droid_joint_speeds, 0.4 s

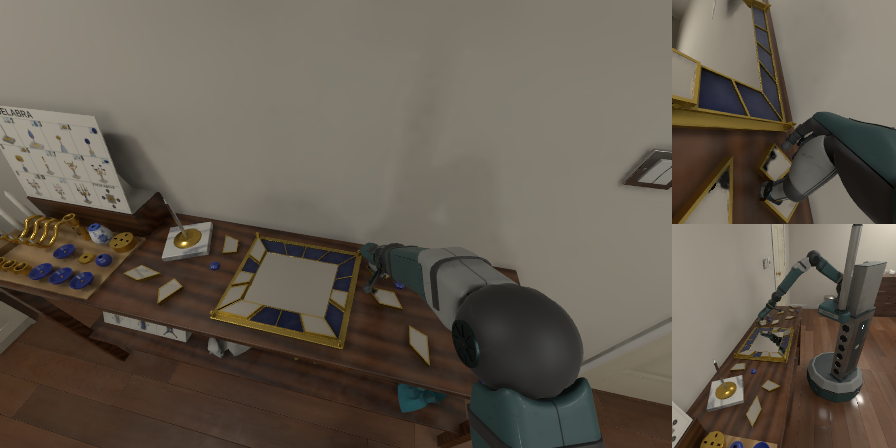R joints -64 44 93 2 -27, 350 587 821, 30 -2 -95, 8 100 0, 37, tips 15 11 125, 15 82 125, 7 43 74. Torso joints 561. Base. Head 57 46. Camera -16 241 1514, 38 59 -72, 84 -54 0

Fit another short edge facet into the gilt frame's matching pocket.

[0.00, 0.02, 0.00, -0.02, 0.00, 0.71, 0.000, 0.007, 0.000, 0.000, -0.013, 0.000, 0.000, 0.000, 0.000, 0.000, 0.000, 0.000, 0.000, 0.00, 0.00]
